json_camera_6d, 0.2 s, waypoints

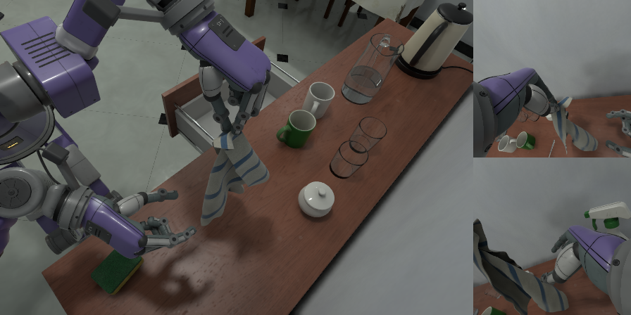R -96 94 465, 75 -13 65, 49 76 -42, 36, tips 15 11 125, 15 82 126, 7 44 74, -10 40 66. L -3 -44 384, -1 67 74, -94 -27 23, 0, tips 16 -37 125, 17 -50 125, 7 -45 63, -10 -43 56. Camera 1545, 8 -52 -85
{"right": {"position": [-0.096, 0.094, 0.465], "rotation": [0.442, -0.633, -0.636, 0.492, 0.763, -0.419], "gripper": 0.036, "thumb": [0.015, 0.011, 0.125], "index": [0.015, 0.082, 0.126], "middle": [0.007, 0.044, 0.074], "ring": [-0.010, 0.040, 0.066]}, "left": {"position": [-0.003, -0.044, 0.384], "rotation": [-0.350, 0.696, -0.627, -0.937, -0.266, 0.228], "gripper": 0.000, "thumb": [0.016, -0.037, 0.125], "index": [0.017, -0.050, 0.125], "middle": [0.007, -0.045, 0.063], "ring": [-0.010, -0.043, 0.056]}}

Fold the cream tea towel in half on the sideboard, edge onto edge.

{"right": {"position": [-0.096, 0.094, 0.465], "rotation": [0.440, -0.636, -0.634, 0.500, 0.760, -0.416], "gripper": 0.037, "thumb": [0.015, 0.011, 0.125], "index": [0.015, 0.082, 0.126], "middle": [0.007, 0.044, 0.074], "ring": [-0.010, 0.040, 0.066]}, "left": {"position": [-0.004, -0.046, 0.386], "rotation": [-0.374, 0.686, -0.624, -0.927, -0.284, 0.244], "gripper": 0.000, "thumb": [0.016, -0.050, 0.120], "index": [0.019, -0.039, 0.121], "middle": [0.007, -0.045, 0.063], "ring": [-0.010, -0.043, 0.056]}}
